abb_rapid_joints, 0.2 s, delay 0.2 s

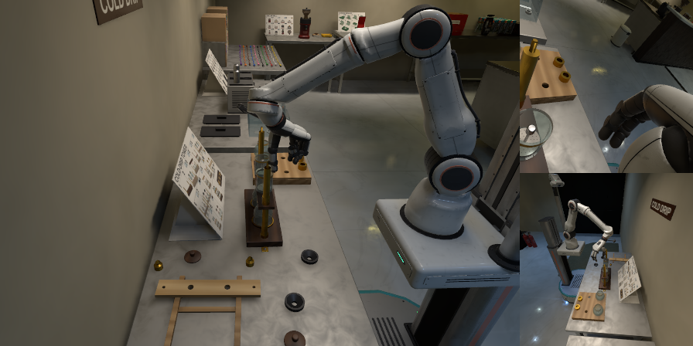R joints 19 20 106 -61 93 107, 458 -276 276, 0 -2 -100, -76 -65 1, 71, tips 21 20 176, 33 113 178, 9 113 178, -14 57 94, -30 56 84. Torso joints 553. Base. Camera 618 702 840, -7 -85 -53, -100 6 3
MoveAbsJ [19.2,19.9,105.7,-60.6,92.5,107.1], vmax, fine, tool0;
g_MoveTo 71.3;
Set_thumb [21.0,20.3,176.3];
Set_index [33.2,112.8,177.8];
Set_middle [9.2,113.0,178.0];
Set_ring [-14.4,56.9,93.7];
Set_little [-30.3,55.9,84.4];
Set_torso [552.6];
Set_base [0.0,0.0,0.0];

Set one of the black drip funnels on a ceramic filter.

MoveAbsJ [12.2,14.7,119.5,-55.9,87.3,118.3], vmax, fine, tool0;
g_MoveTo 72.0;
Set_thumb [21.0,19.6,176.3];
Set_index [33.2,113.0,177.8];
Set_middle [9.2,112.5,178.0];
Set_ring [-14.6,56.9,94.1];
Set_little [-30.0,55.9,84.7];
